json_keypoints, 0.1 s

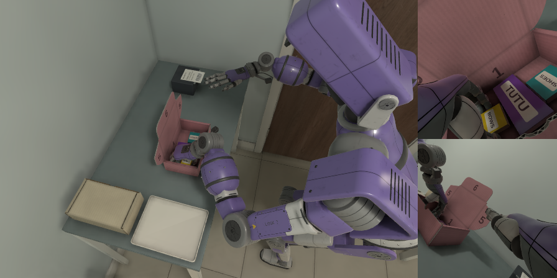R 531 -278 836, 41 39 -82, 59 57 57, 28, tips 55 104 74, 26 141 101, 4 153 102, -18 145 97. L 558 54 748, 0 0 -100, -98 -18 0, 44, tips 15 -17 125, 21 -77 126, 4 -77 125, -13 -77 121. Base. Camera 265 490 1670, 23 -51 -83, -92 -40 -1
{"right": {"points": [482.0, -324.6, 935.1, 517.0, -291.4, 822.6, 545.7, -263.8, 850.1], "thumb": [55.2, 103.6, 74.2], "index": [26.3, 140.6, 100.6], "middle": [4.1, 153.3, 101.9], "ring": [-17.8, 144.8, 97.4]}, "left": {"points": [557.7, 53.8, 868.4, 526.1, 48.6, 748.3, 589.5, 60.0, 748.5], "thumb": [15.1, -17.3, 124.8], "index": [21.3, -76.6, 125.9], "middle": [3.7, -76.9, 125.4], "ring": [-12.6, -76.6, 121.4]}, "base": [0.0, 0.0, 0.000]}

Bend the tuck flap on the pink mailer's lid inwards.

{"right": {"points": [490.6, -324.1, 935.0, 525.8, -290.5, 822.7, 554.2, -262.7, 850.3], "thumb": [56.1, 103.6, 74.7], "index": [26.4, 141.6, 98.6], "middle": [4.1, 153.4, 101.8], "ring": [-17.9, 144.9, 97.2]}, "left": {"points": [563.6, 55.1, 869.0, 531.9, 49.6, 749.0, 595.1, 61.5, 749.0], "thumb": [15.3, -16.6, 124.8], "index": [21.3, -76.7, 125.9], "middle": [3.7, -76.7, 125.3], "ring": [-12.6, -76.7, 121.4]}, "base": [-6.6, 2.3, -0.007]}
